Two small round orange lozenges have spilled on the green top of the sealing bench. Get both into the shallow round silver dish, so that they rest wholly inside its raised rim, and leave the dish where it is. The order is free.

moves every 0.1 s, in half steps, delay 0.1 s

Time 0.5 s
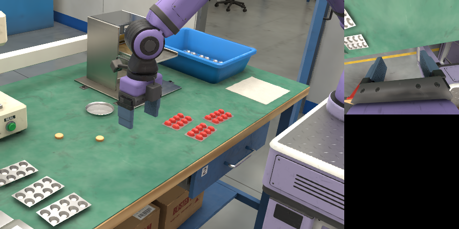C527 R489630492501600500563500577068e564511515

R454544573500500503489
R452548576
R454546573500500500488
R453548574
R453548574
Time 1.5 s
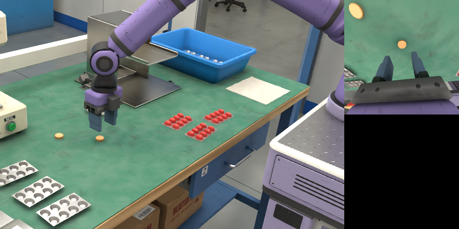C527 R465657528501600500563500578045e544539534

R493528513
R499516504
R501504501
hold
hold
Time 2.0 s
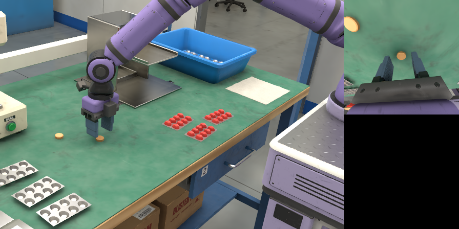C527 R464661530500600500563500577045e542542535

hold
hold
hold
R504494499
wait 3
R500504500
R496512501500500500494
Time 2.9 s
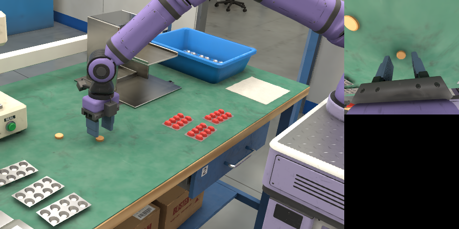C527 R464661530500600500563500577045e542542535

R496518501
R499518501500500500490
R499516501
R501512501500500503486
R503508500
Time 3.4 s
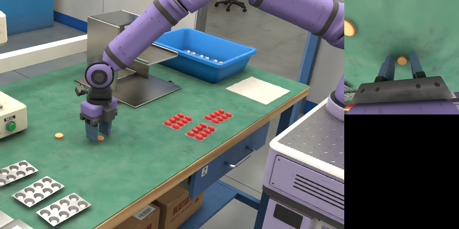C527 R463666530500600500563500578032e540547535

R501502499500500500500
hold
R503500500
R503498500500500500488
R501498501
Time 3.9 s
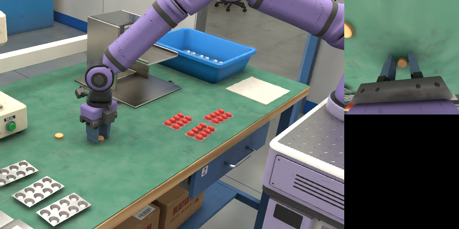C527 R463667530500600500563500578023e540547535

hold
hold
R501498499500500500495
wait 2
R503484500
R503468506
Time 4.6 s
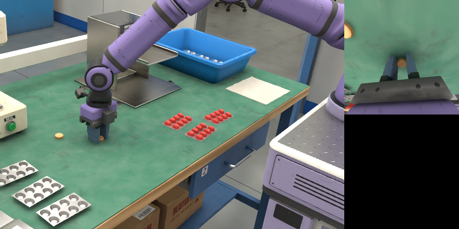C527 R463667530500600500563500577023e540547535

R500450520
R501442540
R498450568
R499466593
R499486605
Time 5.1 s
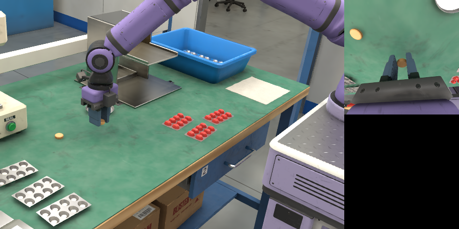C527 R462655542500600500563500577023e543539543

R497496609
R496508602
R497516589
R498524574501500501500
R499530555
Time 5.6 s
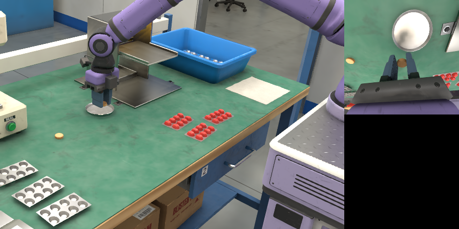C527 R461657568500600500563500577023e543544558

R500530531
R500522514
R501512504
hold
hold
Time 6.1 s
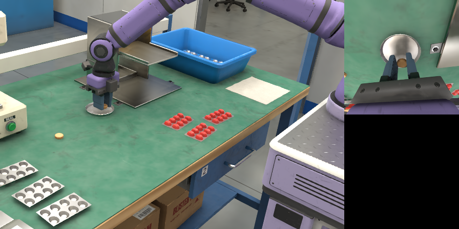C527 R461664575500600500563500578023e542549561

hold
R503502497500500500490
R503506494
R501508496
R501506499
R503504500
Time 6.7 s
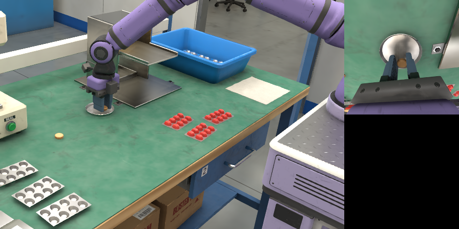C527 R461665574500600500563500577023e541550560

R501502499500500500510
R501500499500500500506
hold
hold
hold
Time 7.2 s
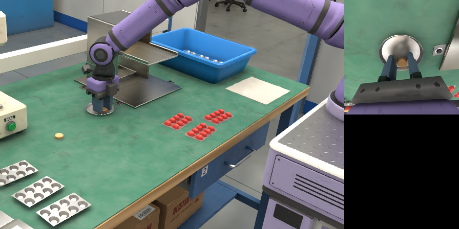C527 R461666574500600500563500577029e541551560

hold
R501486499
R501472496
R496458485
R487452470500500500506
R474456447
R464468423500500500507
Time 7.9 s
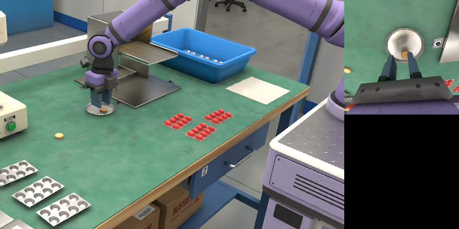C527 R459659571500600500563500577033e542546558

R459480410
R458490409500500500505
R455498406
R455504409
R458512414
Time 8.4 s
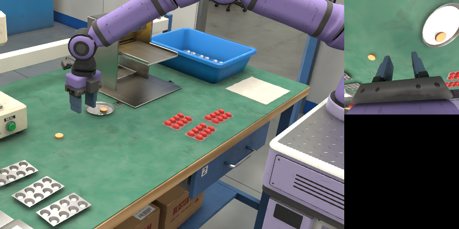C527 R446654545500600500563500578045e538556542

R462518421
R469524434
R478528451
R488528472
R496522487
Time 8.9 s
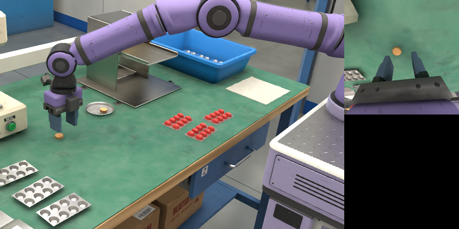C527 R438660528500600500563499578045e535571533

R500510497
hold
hold
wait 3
R503498503
R501498504
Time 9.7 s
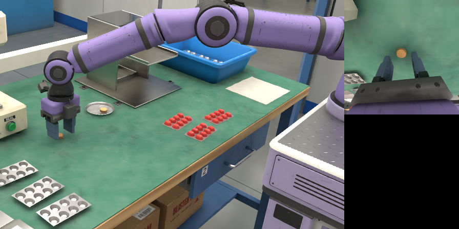C527 R437663527500600500563500578045e534575532

hold
hold
hold
R503504500500500500497
R503510500
R503512500500500500494
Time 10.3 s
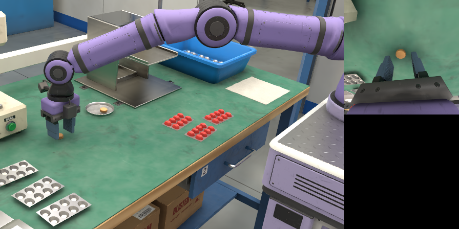C527 R437665527500600500563500578042e534577533

R503508500499500501490
R503506500
R503504500
hold
hold
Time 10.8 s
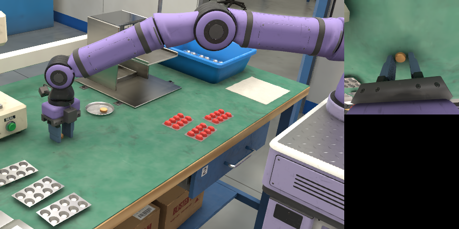C527 R437667527500600500563500578032e534578533

R501496499501500501488
hold
R503498500500500500495
hold
hold
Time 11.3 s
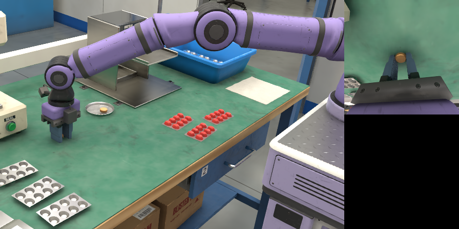C527 R437667527500600500563500578023e534578533

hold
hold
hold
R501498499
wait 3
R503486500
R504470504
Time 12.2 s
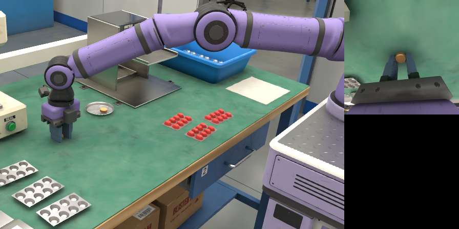C527 R437667527500600500563500578023e534578533

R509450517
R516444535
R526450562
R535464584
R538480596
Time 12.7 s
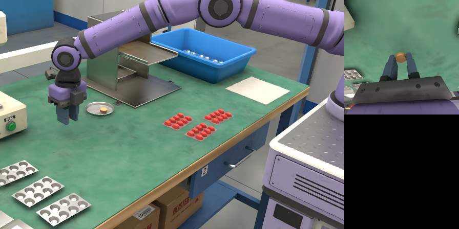C527 R442655540500600500563500577024e537560540

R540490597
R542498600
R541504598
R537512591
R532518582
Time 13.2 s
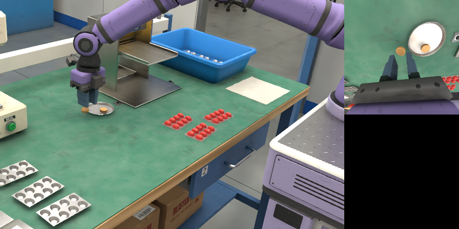C527 R452656566500600500563501578018e540550555

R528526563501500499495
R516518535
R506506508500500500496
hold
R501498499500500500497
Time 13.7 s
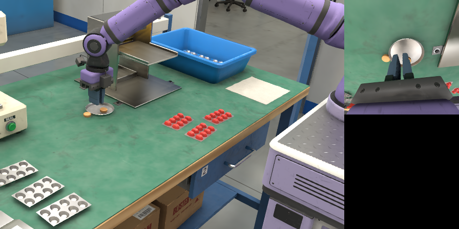C527 R456660575500600500563500578009e541551560

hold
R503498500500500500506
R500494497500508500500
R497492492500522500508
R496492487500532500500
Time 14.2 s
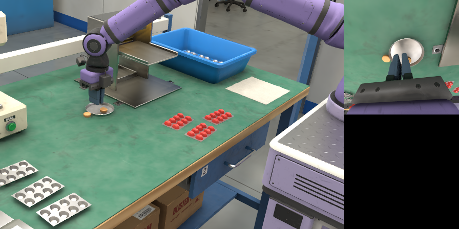C527 R455660574500600500566500575012e541551560

R496494487500536500504
R494496489500536500500
R496496490501536501505
R496496487501536501500
R496496490500534500504
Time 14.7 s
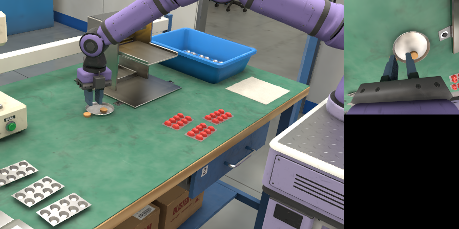C527 R454659571500600500589500545021e540552554

R496498490500534500500
R498498490500536500504
R498498490500536500500
R497498492500536500505
R497498489500534500500
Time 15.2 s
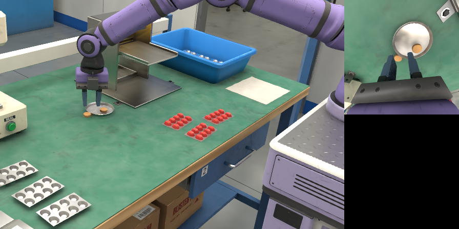C527 R452659568500600500599500514034e539554550

R498498490500534500504
R497500492500536500500
R496500490500536503505
R496500490501534501500
R496498490500536500500
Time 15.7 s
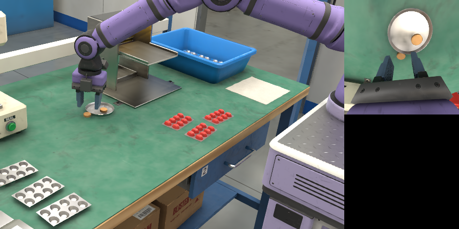C527 R451660566500600500598500480043e538555545

R497500492500536500500
R497502489500536500500
R497504489500534500500
R497506489500534500503
R496510490500526500500
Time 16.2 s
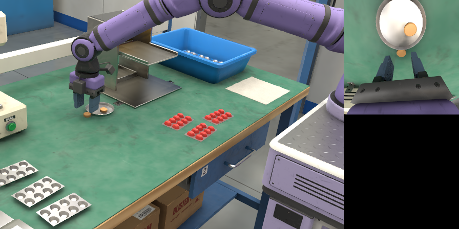C527 R449661563500600500586500449045e537558542

R497516489499514501500
R498514493
hold
hold
hold
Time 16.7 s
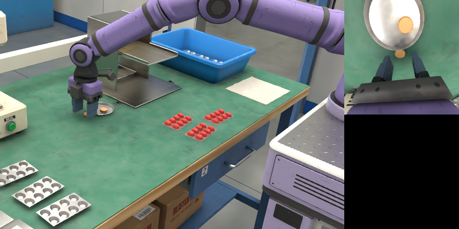C527 R448664562500600500583500444046e536561541

R503498500500500500496
R501504501
R500508500500500500493
R500510500
R500508500501500501496
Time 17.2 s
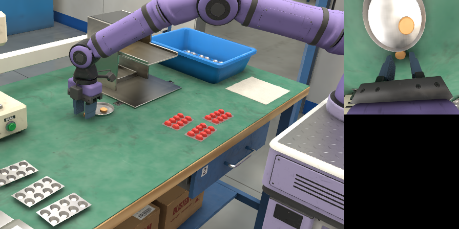C527 R448666562500600499583500444035e536562541

R501506501
R501504499
hold
hold
R503496500500500500489
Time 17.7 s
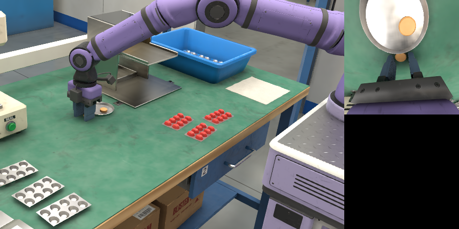C527 R448667562500600500583500444031e536564541

hold
R503498500500500500496
hold
R503498500500500500496
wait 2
R501484501500500500505
R501470501500498500500
R503466503500486500500
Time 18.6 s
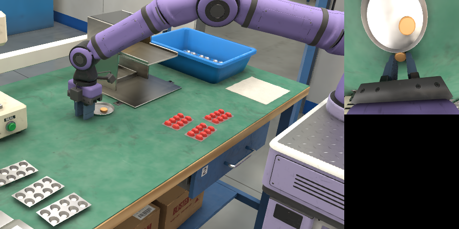C527 R448665562500600500583500444023e536562541

R506474506500472500500
R507480507500464500500
R506484508500462500500
R507486510500462500500
R509490511500464500500
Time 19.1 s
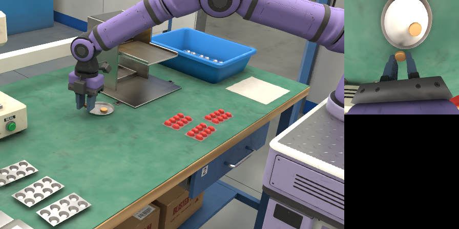C527 R449660564500600500596500473023e537557544

R507490510500464500500
R507492510500462500500
R509494511500462500500
R509494511500464500500
R507494510500464500500
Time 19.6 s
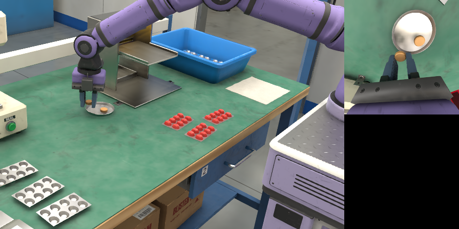C527 R451659567500600500600500507023e538554548

R507496510500462500500
R509498511500462500500
R509498511500464500500
R509498511500464500500
R509498511500464500500
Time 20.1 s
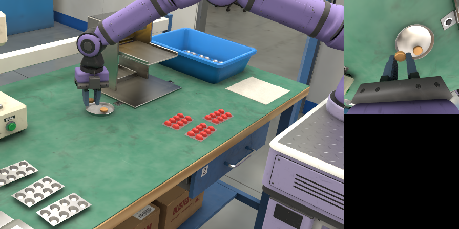C527 R453659570500600500591500541023e539553553

R509498511500464500500
R510500513500462500500
R509500514500462500500
R509502514500464500500
R512508517500470500500
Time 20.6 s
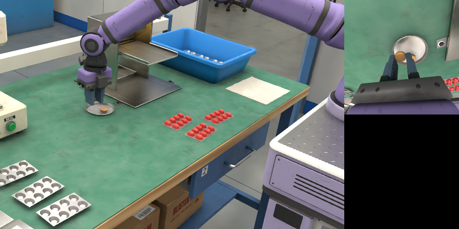C527 R455659574500600500571500570023e540552558

R513516521500478500500
R510520515499488501500
R509522508
R506518506
R503512500
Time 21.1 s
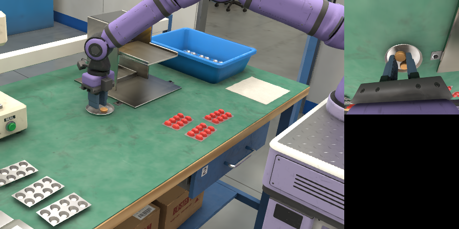C527 R457665577500600499563501577023e540554561

R501506499
R501504499
hold
R503498500
hold
hold
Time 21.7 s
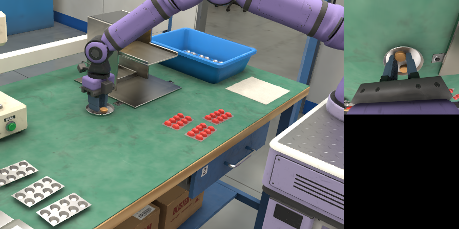C527 R457666577500600499563501577023e540555562

R500498500500500500510
R500498500501500501506
R503498500
R503496500500500500500
hold
R501486499
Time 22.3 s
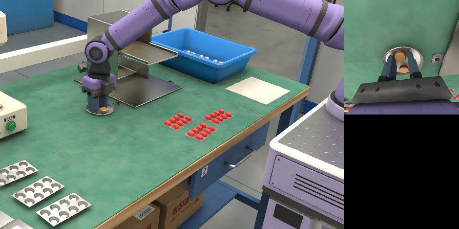C527 R457666577500600500563500577029e540555562

R503470497500500500509
R507450496
R513434493500500500523
R520420486
R527416478500500500513
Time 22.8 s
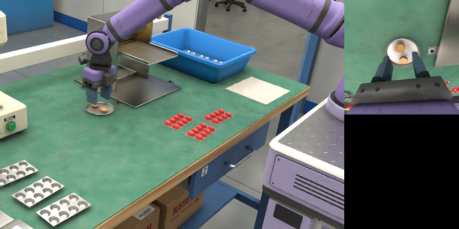C527 R458655576500600500563500577057e544543560

R531428474
R534442474
R529462478
R521476484
R511490491
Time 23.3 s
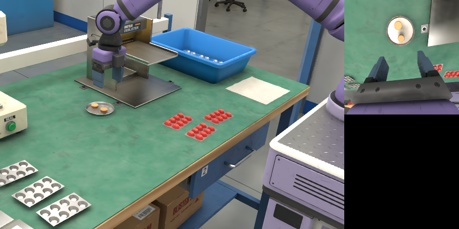C527 R465640570499600500563501577070e549529557

hold
R503496500
hold
hold
hold
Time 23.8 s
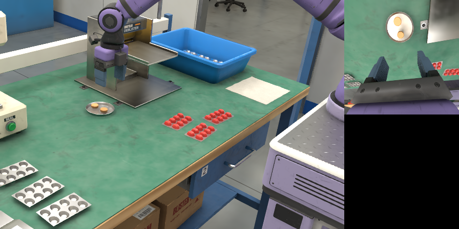C527 R466639569500600500563500577070e550528556

hold
hold
hold
hold
hold
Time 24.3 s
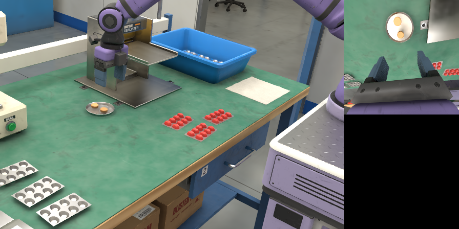C527 R466639569500600500563500577070e550528556

hold
hold
hold
hold
hold
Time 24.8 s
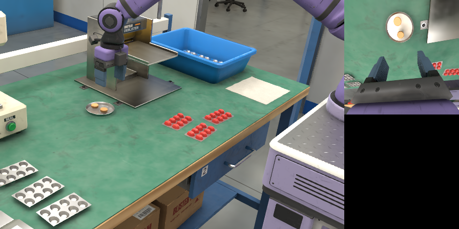C527 R466639569500600500563500577070e550528556

done
